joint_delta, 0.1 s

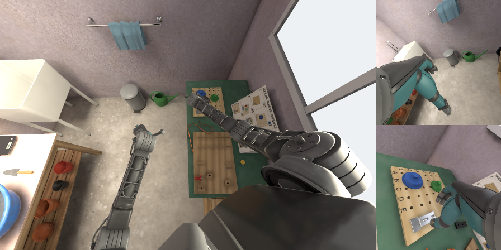R joints 16 18 -11 62 -17 -82 97, 496 -454 111, -6 -1 -100, 1 -100 1, 49, tips 15 15 124, 23 79 125, 7 79 125, -10 41 66. L joints 29 14 -57 98 1 -81 58, 509 -3 281, 0 0 -100, -100 0 0, 96, tips 15 12 123, 21 -106 124, 4 -106 125, -13 -107 122. Torso joints 653. Base. Camera 202 -37 971, 27 -24 -93, -67 -74 0

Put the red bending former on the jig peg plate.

R499500500501500500501499t500500500i500500500m500500500r500500500 L500500500500499500500500 B455538544
